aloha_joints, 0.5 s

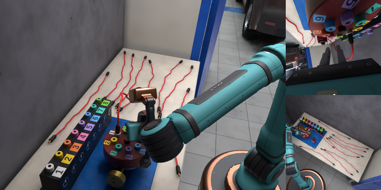R joints -38 6 103 -56 93 116, 638 218 170, 31 -80 -51, 93 36 1, 21. Base. Camera 599 834 704, 4 -83 -56, -99 -10 7
[-0.663, 0.107, 1.802, -0.972, 1.632, 2.019, 0.19, 0.000, 0.000, 0.000]

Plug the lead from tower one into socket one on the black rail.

[-0.477, -0.035, 1.895, -0.836, 1.584, 1.968, 0.22, 0.000, 0.000, 0.000]
